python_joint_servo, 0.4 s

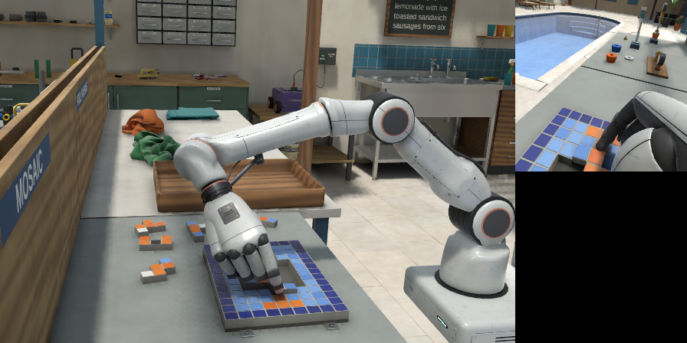R joints -1 43 64 -5 122 -127, 594 143 46, -45 -2 -89, -5 100 0, 28, tips 21 32 177, 23 97 178, 9 64 89, -15 61 79, -31 59 72. Torso joints 393. Base. Camera 819 1122 549, -18 -95 -27, -98 18 4
arm.servo_j([-0.025, 0.747, 1.124, -0.088, 2.122, -2.218])
arm.gripper.move(0.028)
arm.move_thumb(0.021, 0.032, 0.177)
arm.move_index(0.023, 0.097, 0.178)
arm.move_middle(0.009, 0.064, 0.089)
arm.move_ring(-0.015, 0.061, 0.079)
arm.move_little(-0.031, 0.059, 0.072)
torso.move(0.393)
base.move(0.000, 0.000, 0.000)

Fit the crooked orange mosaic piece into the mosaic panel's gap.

arm.servo_j([-0.026, 0.750, 1.122, -0.090, 2.127, -2.222])
arm.gripper.move(0.027)
arm.move_thumb(0.021, 0.031, 0.177)
arm.move_index(0.023, 0.098, 0.177)
arm.move_middle(0.009, 0.064, 0.090)
arm.move_ring(-0.015, 0.062, 0.079)
arm.move_little(-0.030, 0.059, 0.072)
